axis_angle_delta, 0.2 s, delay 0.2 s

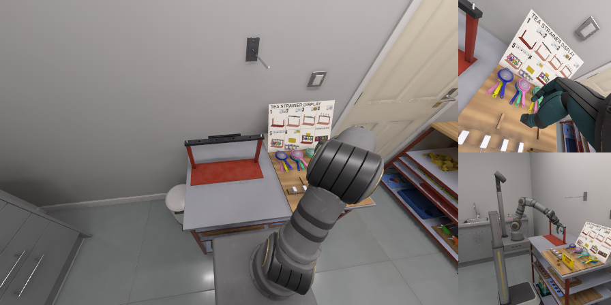R 414 -306 1040, -5 7 -100, 94 -34 -7, 18, tips 13 18 105, 13 61 105, 5 36 62. Base. Head -8 47. Camera 18 147 1553, 68 -9 -73, -14 -99 0

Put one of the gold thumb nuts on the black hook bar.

position: -7.8 -11.5 -5.1; rotation: -0.26 -0.02 -0.97 7.6; gripper: 2.2; thumb: 0.0 -0.3 0.1; index: -0.1 0.3 0.0; middle: 0.0 0.0 0.1
